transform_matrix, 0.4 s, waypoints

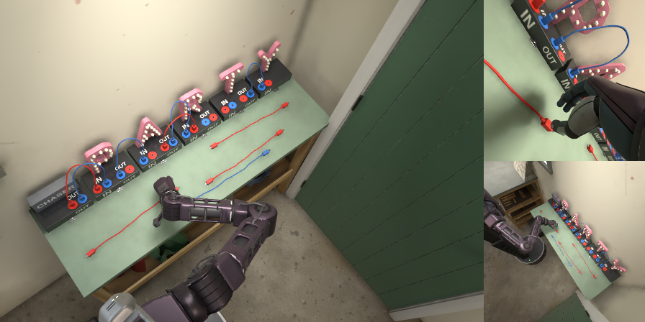R 444 -284 911, 7 -33 -94, 100 2 7, 21, tips 13 22 104, 20 56 105, 5 56 105, -9 34 55, -18 32 50. Base. Camera -17 -51 2285, 26 -34 -90, -62 -78 11
matrix: 0.005 0.997 0.074 0.444 0.942 0.020 -0.334 -0.284 -0.335 0.072 -0.940 0.911; gripper: 0.021; thumb: 0.013 0.022 0.104; index: 0.020 0.056 0.105; middle: 0.005 0.056 0.105; ring: -0.009 0.034 0.055; little: -0.018 0.032 0.050
base: 0.000 0.000 0.000

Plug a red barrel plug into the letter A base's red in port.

matrix: -0.012 0.997 0.075 0.448 0.940 0.037 -0.340 -0.302 -0.342 0.066 -0.937 0.863; middle: 0.005 0.057 0.105; little: -0.017 0.032 0.049
